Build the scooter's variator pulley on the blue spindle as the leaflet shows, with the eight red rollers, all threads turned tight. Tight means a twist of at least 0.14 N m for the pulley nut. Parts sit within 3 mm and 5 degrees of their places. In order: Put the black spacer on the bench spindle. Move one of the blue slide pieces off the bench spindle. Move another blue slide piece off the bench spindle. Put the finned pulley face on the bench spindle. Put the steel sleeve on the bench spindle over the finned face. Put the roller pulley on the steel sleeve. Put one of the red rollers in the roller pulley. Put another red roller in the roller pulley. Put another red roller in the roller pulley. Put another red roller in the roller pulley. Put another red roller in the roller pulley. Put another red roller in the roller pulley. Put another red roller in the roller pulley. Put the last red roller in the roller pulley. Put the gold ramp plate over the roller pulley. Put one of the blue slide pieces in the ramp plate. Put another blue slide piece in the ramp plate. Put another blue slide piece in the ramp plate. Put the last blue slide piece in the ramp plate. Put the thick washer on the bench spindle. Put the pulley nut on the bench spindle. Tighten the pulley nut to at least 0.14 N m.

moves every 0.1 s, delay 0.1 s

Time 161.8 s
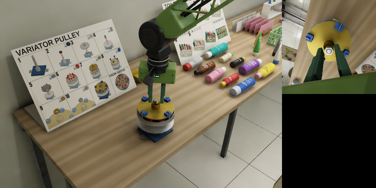C536 R514651437500600500400500505027e588519380

R500500500500458500500
R500500500500458500500
R500500500500459500500
R500500500500459500500
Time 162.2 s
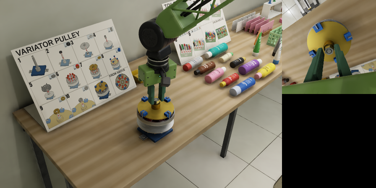C536 R514651437500600500416500446027e588519380

R500500500500458500500
R500500500501458500500
R500500500501458500500
R500500500500458500500
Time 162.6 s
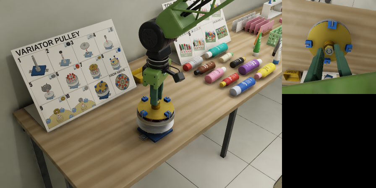C536 R514650437500600500462500407027e588519380

R499500500500458499500
R500500500500458500500
R500500499500458500500
R501500500500459500500
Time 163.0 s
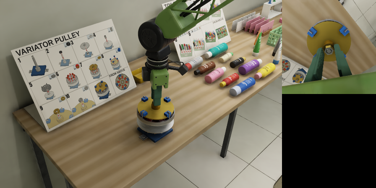C536 R514651437500600500524500403027e588519380

R499500499500459500500
R500500500500458500500
R500500500500458500500
R500500500500458500500
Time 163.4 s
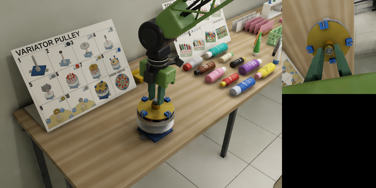C536 R514650437500600500575500434027e588519380

R500500500500458500500
R500500500500458500500
R500500500500459500482
R500500500500469500500
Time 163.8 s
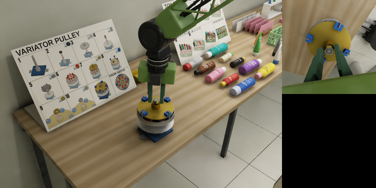C536 R514650437500600500600500490027e588519380

R500500500500485500500
hold
hold
R500500500500511500500
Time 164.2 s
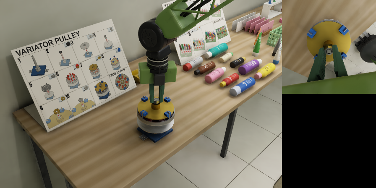C536 R514651437500600500599500511018e588519380

R500500500500528500500
R500500500500539500500
R500500500500542500500
R500500500500542500500
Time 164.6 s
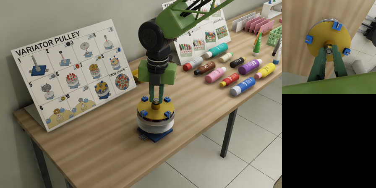C536 R514651437500600500595500470018e588519380

R500500500500542500500
R500500500500542500500
R500500500500542500500
R500500500500541500500
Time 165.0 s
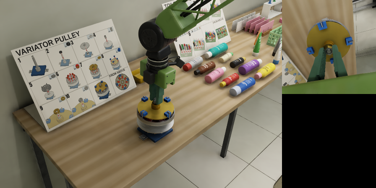C536 R514651437500600500560500420018e588519380

R500500501500541500500
R500500501500542500500
R500500501500542500500
R500500500500542500500
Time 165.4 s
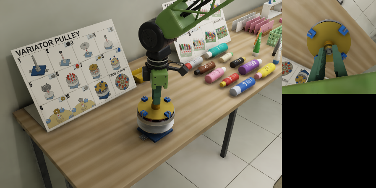C536 R514651437500600500503500400018e588519380

R500500500500542500500
R500500501500542500500
R500500501500542500500
R500500501500542500500
